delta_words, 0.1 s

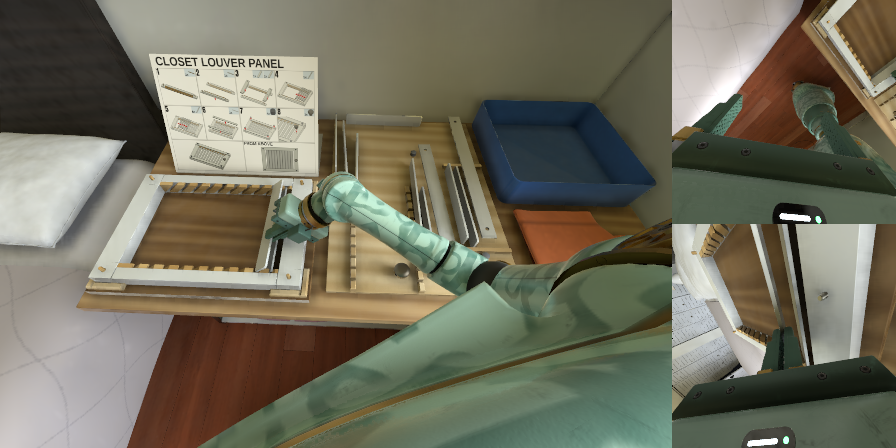R -140 534 330, -73 68 4, 68 74 -3, 4. L -523 146 33, 0 100 0, 88 0 47, 110. Base. Head -28 56. Camera 1394, 0 83 56, 100 0 0

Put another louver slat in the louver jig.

R left 1 down 8 near 1 tipleft 1 close 4 L right 0 B500500500
